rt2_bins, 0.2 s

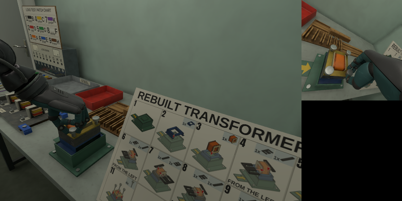R 657 -149 134, 0 -1 -100, 88 -47 0, 14, tips 15 33 122, 24 62 123, 6 61 123, -9 31 76, -18 32 68. Base. Camera 463 -506 402, 79 45 -42, 53 -84 8

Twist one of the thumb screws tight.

0 128 128 128 128 128 124 255 127 125 131 128 129 129 128 129 129 128 128 126 128 128 126 128 128 128
